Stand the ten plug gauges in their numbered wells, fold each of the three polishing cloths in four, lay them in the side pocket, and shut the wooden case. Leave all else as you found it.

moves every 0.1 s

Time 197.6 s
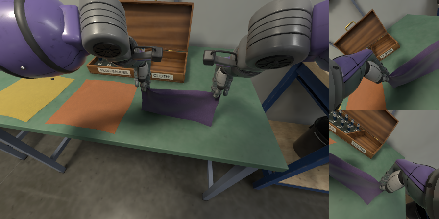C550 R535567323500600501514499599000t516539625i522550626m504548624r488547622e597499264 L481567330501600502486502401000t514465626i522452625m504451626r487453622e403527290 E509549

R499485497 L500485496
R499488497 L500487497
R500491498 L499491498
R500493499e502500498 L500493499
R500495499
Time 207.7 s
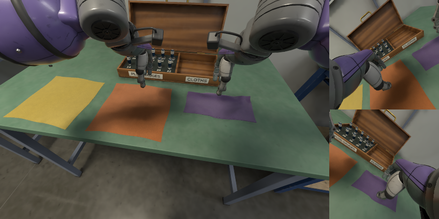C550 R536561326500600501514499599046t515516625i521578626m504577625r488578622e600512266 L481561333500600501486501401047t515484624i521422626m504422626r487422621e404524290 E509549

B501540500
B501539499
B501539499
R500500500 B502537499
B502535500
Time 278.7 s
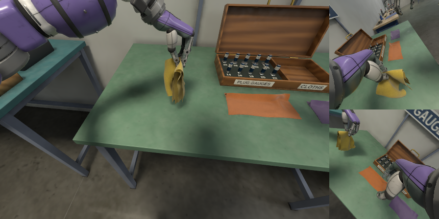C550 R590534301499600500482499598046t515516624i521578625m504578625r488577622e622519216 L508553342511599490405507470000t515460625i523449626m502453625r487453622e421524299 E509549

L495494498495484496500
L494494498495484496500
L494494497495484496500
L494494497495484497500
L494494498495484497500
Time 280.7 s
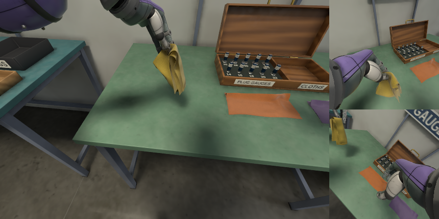C550 R590534301499600500482499598046t515516624i521578625m504578625r488577622e622519216 L499541337547588492484500401000t515460625i523449626m502453625r487453622e403514288 E509549

hold
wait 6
L501500500500500501500
L502501500501500503500
L503502500501500506500
L503503500501500508500
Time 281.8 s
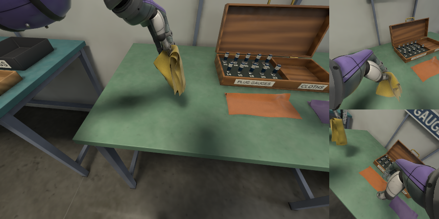C550 R590534301499600500482499598046t515516624i521578625m504578625r488577622e622519216 L500542337543590493483500401000t515460625i523449626m502453625r487453622e405513289 E509549

L504504500502500510500
L505504499503500512500
L506504499502500513500
L506504499502499512500
L506505499503500512500
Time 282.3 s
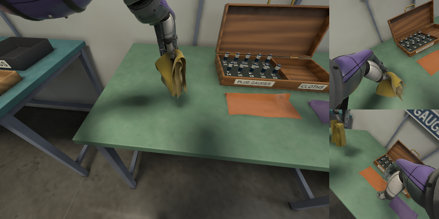C550 R590534301499600500482500598046t515516624i521578625m504578625r488577622e622519216 L502544336523597496484500401000t515460625i523448626m502453625r487453622e414508293 E509549

L506506499502500512500e520486505
L505505500502500513500e521487505
L505504500503500513500e521490505
L506505499503500512500e521492505
L505504499502500510500e519494504
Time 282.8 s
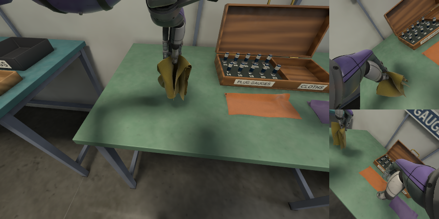C550 R590534301499600500482500598046t515516624i521578625m504578625r488577622e622519216 L503547336502600500483500401000t515460625i523448626m502453625r487453622e425503296 E509549

L504504500501500508500e516495503
L503503500501500506500e512494501
L502501500501500504500
hold
hold
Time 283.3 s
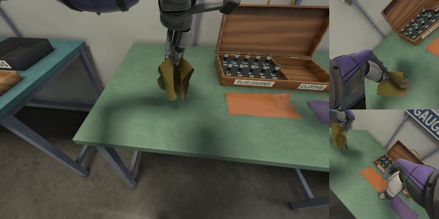C550 R590534301499600500482499598046t515516624i521578625m504578625r488577622e622519216 L505548336490599502484500401000t515460625i523448626m502453625r487453622e430501297 E509549

hold
hold
hold
hold
hold
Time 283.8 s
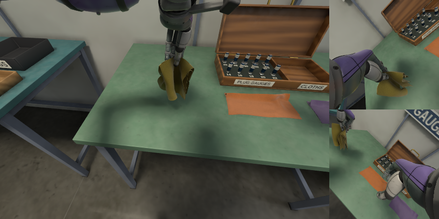C550 R590534301499600500482499598046t515516624i521578625m504578625r488577622e622519216 L505548336490600502483500401000t515460625i523448626m502453625r487453622e430501297 E509549

hold
hold
hold
hold
hold
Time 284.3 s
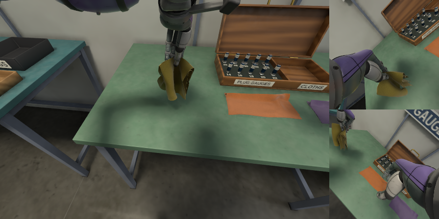C550 R590534301499600500482499598046t515516624i521578625m504578625r488577622e622519216 L505548336490600502483500401000t515460625i523448626m502453625r487453622e430501297 E509549

hold
hold
hold
hold
L500501499498500500500
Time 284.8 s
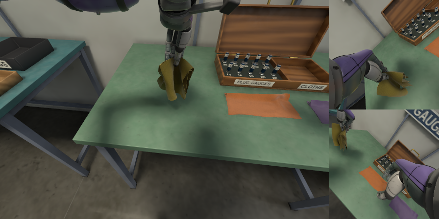C550 R590534301499600500482499598046t515516624i521578625m504578625r488577622e622519216 L505549336490600501483500401000t515460625i523448626m502453625r487453622e430501297 E509549

L500502499496500500500
L500502498494499500500
L499503498492499501500
L499504497490500501500
L500504496489500500500
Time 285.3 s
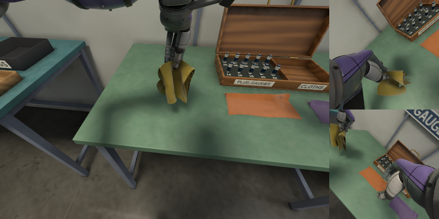C550 R590534301499600500482499598046t515516624i521578625m504578625r488577622e622519216 L504550334490599487484486402000t515460625i523448626m502453625r487453622e431502298 E509549

L500504496488499500500
L500504496488499501500
L500505497488499501500
L500505497488499501500
L499505496488500501500
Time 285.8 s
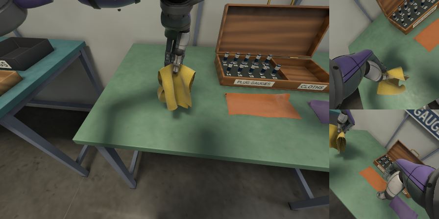C550 R590534301499600500482499598046t515516624i521578625m504578625r488577622e622519216 L504552332490594467486466407000t515460625i523448626m502453625r487453622e434505300 E509549

L499505496488500501500
L499505496488499501500
L500505496488499500500
L500505496488499500500
L500506496488499501500
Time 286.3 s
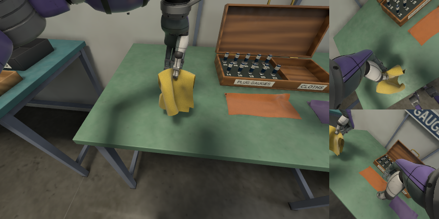C550 R590534301499600500482499598046t515516624i521578625m504578625r488577622e622519216 L504555329489583445487444418000t515460625i523448626m502453625r487453622e438509301 E509549

L499505497489500501500
L499505497490500501500
L500504497492499501500
L500502498494499500500e505501501
L500501499496500500500
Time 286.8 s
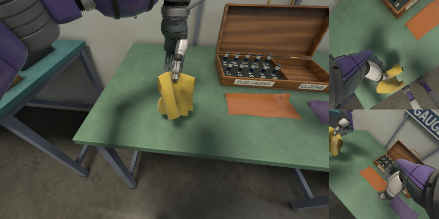C550 R590534301499600500482500598046t515516624i521578625m504578625r488577622e622519216 L504556327489574433488432427000t515460625i523448626m502453625r487453622e442511302 E509549

hold
hold
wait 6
L500501500
L500502500
L500504500
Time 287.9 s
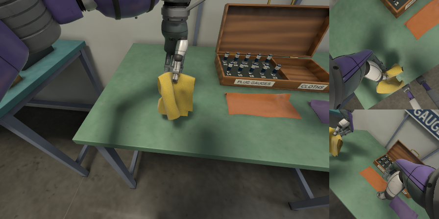C550 R590534301499600500482499598046t515516624i521578625m504578625r488577622e622519216 L504557326489573433488432428000t515460625i523448626m502453625r487453622e442512302 E509549

L500507500501500500500
L500509500
L500512501501500500500
L500514501502500499500
L500515503502500499500
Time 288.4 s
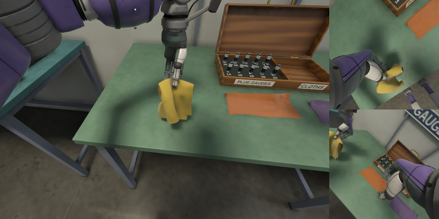C550 R590534301499600500482499598046t515516624i521578625m504578625r488577622e622519216 L504563327489575435488434426000t515460625i523448626m502453625r487453622e441514303 E509549

L500515505503500500500
L502514508503500500500
L502512510503500499500
L502511511503500499500
L502511512504500499500
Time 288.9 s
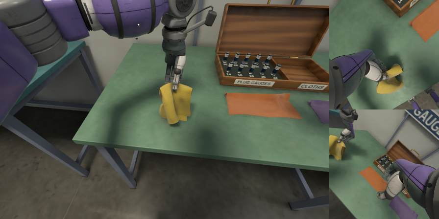C550 R590534301499600500482499598046t515516624i521578625m504578625r488577622e622519216 L505570332490578439487438423000t515460625i523448626m502453625r487453622e441518303 E509549

L502511512504500499500
L502511511504500499500e502500500
L502511511504500500500e503502500
L502510511504500500500e505503501
L502511511503500499500
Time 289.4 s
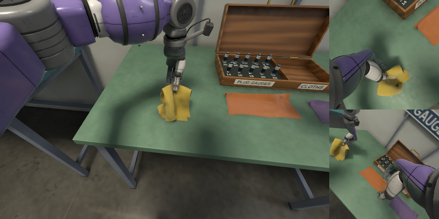C550 R590534301499600500482499598046t515516624i521578625m504578625r488577622e622519216 L506576338490582444487443419000t515460625i523448626m502453625r487453622e443520304 E509549

L502511512503500499500
L502512511504500499500
L502510511504500499500
L502511511504500499500
L502512512504500500500
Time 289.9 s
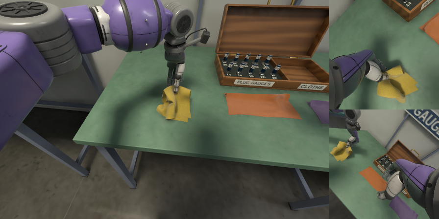C550 R590534301499600500482499598046t515516624i521578625m504578625r488577622e622519216 L507582345492586449486449415000t515460625i523448626m502453625r487453622e446523304 E509549

L502511512503499500500
L502510511503499499500
L502511511504500499500
L502511511504500499500
L502510510503500500500
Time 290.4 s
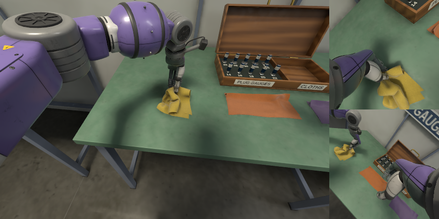C550 R590534301499600500482499598046t515516624i521578625m504578625r488577622e622519216 L508588351493589454486454412000t515460625i523448626m502453625r487453622e448526305 E509549

L501508509503500500500
L501507507
L501505505502500499500
hold
L500501501
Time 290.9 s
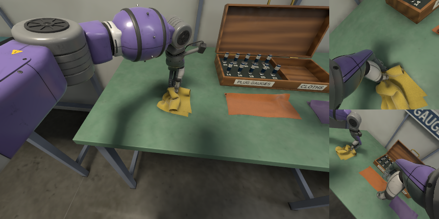C550 R590534301499600500482499598046t515516624i521578625m504578625r488577622e622519216 L508591354493590457485457411000t515460625i523448626m502453625r487453622e450528305 E509549

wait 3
L500499501t503471486i496518492m502506496r500497500
L500497502t501491495i498501499m501493500r499489501
L500496503t500515499i498483500m501478501r499479501
L500496503t499524500i498477499m501473501r500477500
L500496503t500527501i498479499m501478500
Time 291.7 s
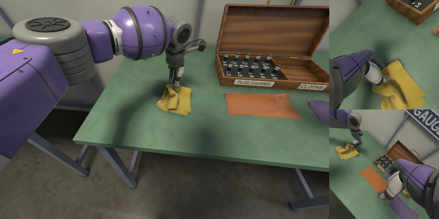C550 R590534301499600500482499598046t515516624i521578625m504578625r488577622e622519216 L508589355493590457485457411021t515470624i522435626m503434626r486434623e451528305 E509549

L500496503t500514500i499488499r501491499
L500496503t500504500r501494500
L500497503
hold
hold
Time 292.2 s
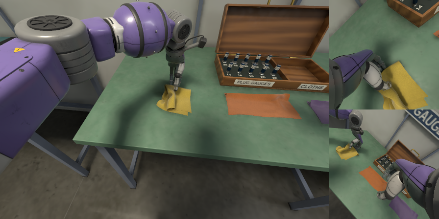C550 R590534301499600500482499598046t515516624i521578625m504578625r488577622e622519216 L508588356493590457485457411046t515483624i521423625m504423625r488423622e452527305 E509549

hold
L500497500501501500500
L500493500502501500500
L500489499504502499500
L500485499505502498500e488489500
L498480498507503498500e483484499
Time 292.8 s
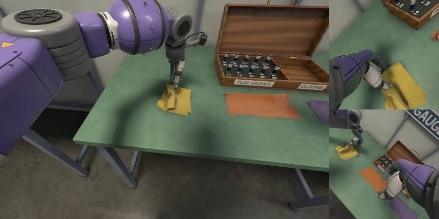C550 R590534301499600500482499598046t515516624i521578625m504578625r488577622e622519216 L508583356493592462483462409046t515483624i521423625m504423625r488423622e449525305 E509549

L496477496509504498500
L491477493509504497500
L486479491509504497500
L482483488509505497500
L479487486510505497500
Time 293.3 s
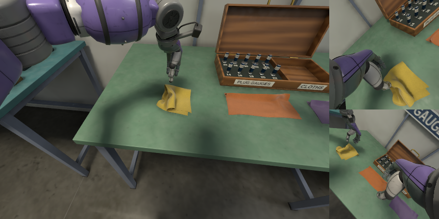C550 R590534301499600500482499598046t515516624i521578625m504578625r488577622e622519216 L503572353495598480474479406046t515483624i521423625m504423625r488423622e433517302 E509549

L478489486510504497500
L478489486509504497500
L482491487507504498500
L484493489507504498500e474497488
L488495492505503499500e480497490
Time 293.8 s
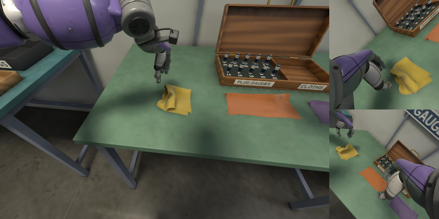C550 R590534301499600500482499598046t515516624i521578625m504578625r488577622e622519216 L493567346499600497466497406046t515483624i521423625m504423625r488423622e415516295 E509549

L491496494503502499500e487498493
L495498496
L498499499501500500500
hold
L500500500
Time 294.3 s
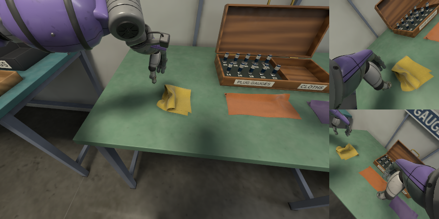C550 R590535301499600500482499598046t515516624i521578625m504578625r488577622e622519216 L490566345500600500465500406046t515483624i521423625m504423625r488423622e411515293 E509549

hold
hold
L501500500500502500500t500502500i500498500m500498500r500497500
L501501500499504501500t500508500i500493500m500492500r500492500
L502502499499505501500t500513500i500487500m500487500r500487500
L503502498499508502500t500515500i500485500m500485500r500486499
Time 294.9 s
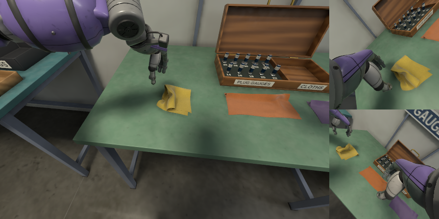C550 R590535301499600500482499598046t515516624i521578625m504578625r488577622e622519216 L491567344499600499460499408060t515490625i521416625m504415625r488415622e411516293 E509549

L504502497499511503500i500490500m500490500
L505503497498513503500
L506504497498514503500r500498500
L506504497498516504500
L506504496497517504500
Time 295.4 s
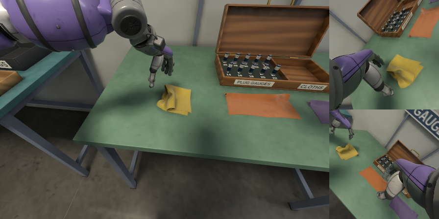C550 R590534301499600500482499598046t515516624i521578625m504578625r488577622e622519216 L493568343492600497439493421080t515501624i521406625m504406625r488405621e413517295 E509549

L506504496497517504500
L506505496498517504500e507500503
L506505496498517504500e509499504
L506504496498517504500
L506504496497517504500
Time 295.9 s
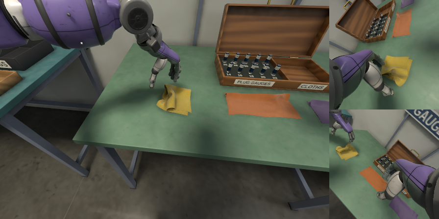C550 R590534301499600500482499598046t515516624i521578625m504578625r488577622e622519216 L496570341484599497419485444080t515501624i521406625m504406625r488405621e417517297 E509549

L506505496497517504500
L506505496498517504500
L507504496498517504500
L506504496497517504500
L506504496498517504500
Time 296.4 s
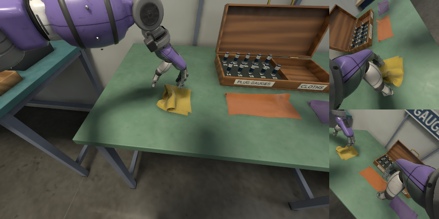C550 R590534301499600500482499598046t515516624i521578625m504578625r488577622e622519216 L499573339475597498407476473080t515501624i521406625m504406625r488405621e423520300 E509549

L506505496498517504500
L506506496498516504500e516500505
L506506496497517504500
L505505496498517505500
L504506496498516504500
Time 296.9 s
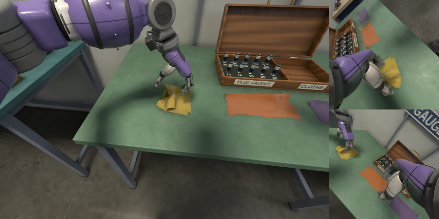C550 R590534301499600500482499598046t515516624i521578625m504578625r488577622e622519216 L502576337468595503405468505080t515501624i521406625m504406625r488405621e431521302 E509549

L504507497499511503500
L503507498499505502500
L502508498499502501500
L501508499
L501508500
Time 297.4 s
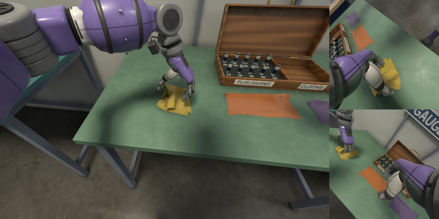C550 R590534301499600500482499598046t515516624i521578625m504578625r488577622e622519216 L503579336466594505407466516080t515501624i521406625m504406625r488405621e434523303 E509549

L501507500
L500508500
L500508500
L500508500
L500508500
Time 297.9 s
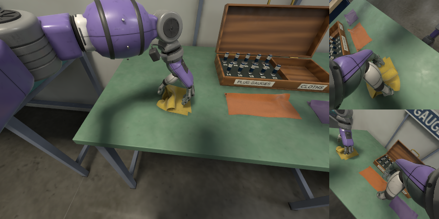C550 R590534301499600500482499598046t515516624i521578625m504578625r488577622e622519216 L503584336466594505407466515080t515501624i521406625m504406625r488405621e435526303 E509549

L500507500
L500507500
L500506500
L500505500
L500504500
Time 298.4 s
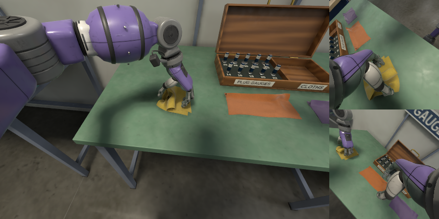C550 R590534301499600500482499598046t515516624i521578625m504578625r488577622e622519216 L503587336466594505407466515080t515501624i521406625m504406625r488405621e435527303 E509549

L500503500
hold
hold
L500500500
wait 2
L498500500
L496499500
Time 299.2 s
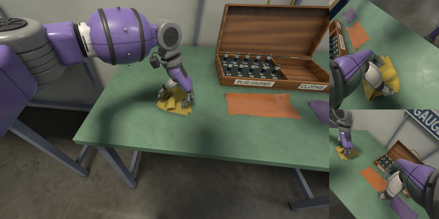C550 R590534301499600500482499598046t515516624i521578625m504578625r488577622e622519216 L503588336466594505407466515080t515501624i521406625m504406625r488405621e434528303 E509549

L493499501e495495499
L491499502
L489499502
L487500502
L486499502
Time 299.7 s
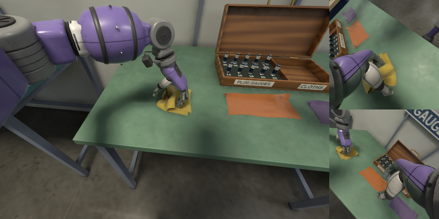C550 R590535301499600500482499598046t515516624i521578625m504578625r488577622e622519216 L498588336466594505407466515080t515501624i521406625m504406625r488405621e430527302 E509549

L486499502
L487498502
L487497502
L487497502
L487497503
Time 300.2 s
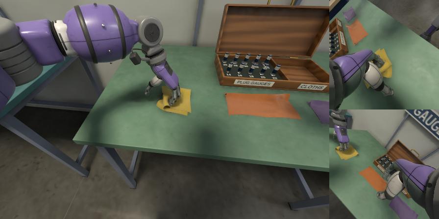C550 R590535301499600500482499598046t515516624i521578625m504578625r488577622e622519216 L491586337466594505407466515080t515501624i521406625m504406625r488405621e425527301 E509549

L487497503
L487498502
L487499502
L486499502
L487499502
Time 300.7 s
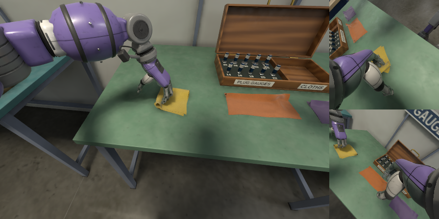C550 R590535301499600500482499598046t515516624i521578625m504578625r488577622e622519216 L484585339466594505407466515080t515501624i521406625m504405625r488405621e420527299 E509549

L487499502
L487498502e491496496
L488495502
L491491502
L494489501
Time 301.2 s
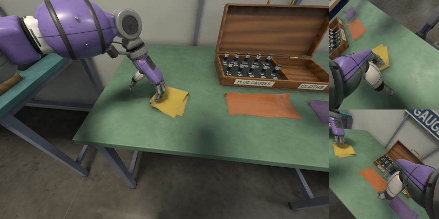C550 R590534301499600500482499598046t515516624i521578625m504578625r488577622e622519216 L477583339466594505407466515080t515501624i521406625m504405625r488405621e416525297 E509549

L496488500
L498487500
L499486501
L499486501
L499487500
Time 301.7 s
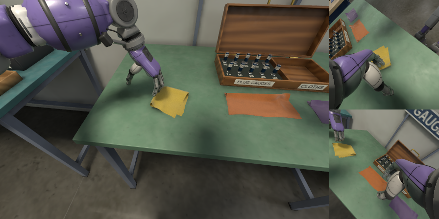C550 R590534301499600500482499598046t515516624i521578625m504578625r488577622e622519216 L476576340466594505407466515080t515501624i521406625m504405625r488405621e415522297 E509549

L499488500
L499490500
L499493500
hold
L500499500
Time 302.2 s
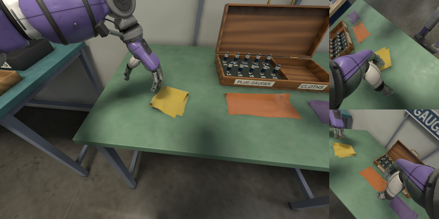C550 R590534301499600500482499598046t515516624i521578625m504578625r488577622e622519216 L476571340466594505407466515080t515501624i521406625m504405625r488405621e415521296 E509549

hold
hold
L501500500501498499500t500495500i500505500m500505500r500506500
L503501501501496499500t500490500i500510500m500510500
L504501501501494499500t500492501i500504501m500502500r500506500
L506502501501491498500t500499500i500501500m500501500r500502500e497497498
